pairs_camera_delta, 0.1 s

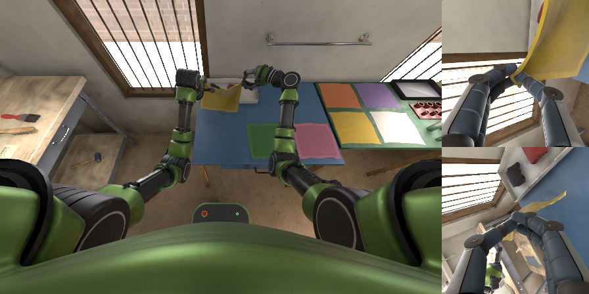R 123 -339 766, -59 -10 80, 53 70 47, 0, tips 0 -5 143, 12 3 144, -12 8 146. L -92 -335 766, 16 -62 77, -7 77 63, 0, tips 0 6 146, 12 -6 148, -12 -6 148. Base. Head 0 63. Camera 1575, 0 -45 -89

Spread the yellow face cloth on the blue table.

R: position x=+1 y=+0 z=+1 thumb thumb_x=+0 thumb_y=+7 thumb_z=-3 index index_x=+0 index_y=-3 index_z=-2 middle middle_x=+0 middle_y=-9 middle_z=-3 | L: position x=+0 y=+0 z=+0 grip=+1 thumb thumb_x=+0 thumb_y=-16 thumb_z=-8 index index_x=+0 index_y=+13 index_z=-6 middle middle_x=+0 middle_y=+13 middle_z=-6 | base forward=+0 left=+0 turn_left=+0.0 | head pan=+0.1 tilt=+0.0
